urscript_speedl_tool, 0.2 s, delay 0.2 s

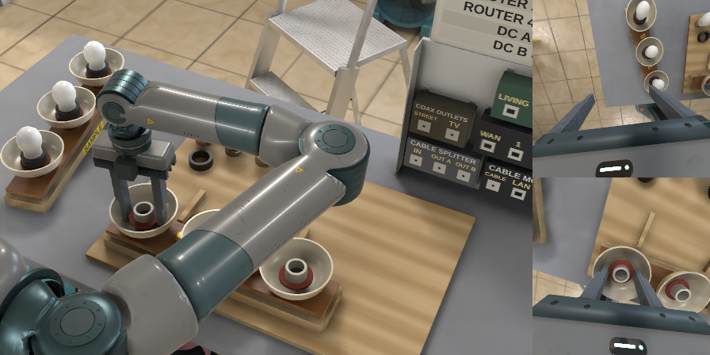R -225 963 902, 0 100 0, 97 0 -26, 57. L -591 713 1193, 0 100 0, 90 0 -43, 128. Base. Camera 1917, 0 70 72, 100 1 0

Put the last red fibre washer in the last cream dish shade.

speedl(in_tool([0.001, -0.003, -0.001, -0.05, 0.00, 0.00]), a=5) # right
rq_move(112) # right
speedl(in_tool([0.000, 0.000, 0.000, 0.00, 0.00, 0.00]), a=5) # left
rq_move(0) # left
set_base([0.000, 0.000, 0.00])
